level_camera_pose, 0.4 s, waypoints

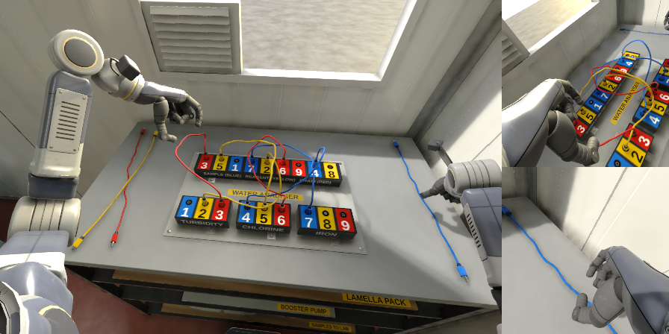R 539 544 396, -8 97 25, 95 0 32, 17, tips 17 24 107, 17 69 108, 6 43 74, -10 40 66, -22 39 60. L -153 335 422, 26 94 -22, -62 -1 -79, 39, tips 15 -10 114, 15 -84 116, 7 -44 74, -10 -40 66, -22 -39 59. Base. Camera 1387, 0 73 68, 100 0 0
R635636349492597525595500532017t500500500i500500500m500500500r500500500l500500500 L462584355526594478438499421039t500500500i500500500m500500500r500500500l500500500 B500500500

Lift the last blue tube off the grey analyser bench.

R635639351492597525596500530010t500505500i500494500m500500499 Li500499500
